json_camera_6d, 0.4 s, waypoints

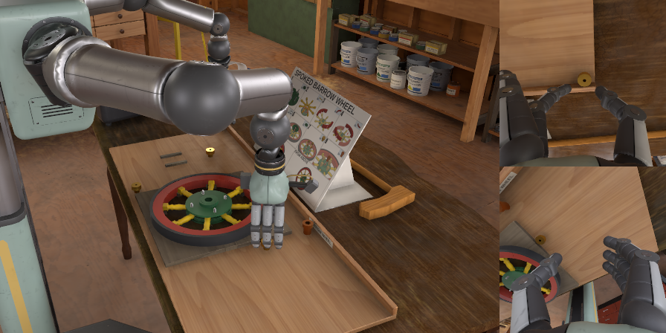R 40 131 1102, 1 87 50, -10 49 -86, 64, tips 0 -42 145, 23 40 146, 0 40 146, -23 40 147. L -101 -185 1838, 0 87 49, -23 -47 85, 37, tips 0 29 145, 23 -100 132, 0 -26 146, -23 -103 129. Base. Camera 1587, 0 -87 -49
{"right": {"position": [0.040, 0.131, 1.102], "rotation": [0.995, 0.045, -0.094, -0.104, 0.493, -0.864], "gripper": 0.064, "thumb": [0.000, -0.042, 0.145], "index": [0.023, 0.040, 0.146], "middle": [0.000, 0.040, 0.146], "ring": [-0.023, 0.040, 0.147]}, "left": {"position": [-0.101, -0.185, 1.838], "rotation": [-0.972, 0.114, -0.203, -0.233, -0.474, 0.849], "gripper": 0.037, "thumb": [0.000, 0.029, 0.145], "index": [0.023, -0.100, 0.132], "middle": [0.000, -0.026, 0.146], "ring": [-0.023, -0.103, 0.129]}, "base": [0.000, 0.000, 0.000]}

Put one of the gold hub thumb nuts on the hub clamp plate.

{"right": {"position": [0.040, 0.131, 1.102], "rotation": [0.995, 0.045, -0.094, -0.104, 0.494, -0.863], "gripper": 0.064, "thumb": [0.000, -0.043, 0.145], "index": [0.023, 0.039, 0.146], "middle": [0.000, 0.039, 0.146], "ring": [-0.023, 0.040, 0.147]}, "left": {"position": [-0.100, -0.151, 1.860], "rotation": [-0.971, 0.114, -0.208, -0.237, -0.484, 0.842], "gripper": 0.037, "thumb": [0.000, 0.028, 0.145], "index": [0.023, -0.102, 0.130], "middle": [0.000, -0.026, 0.147], "ring": [-0.023, -0.103, 0.128]}, "base": [0.000, 0.000, 0.000]}
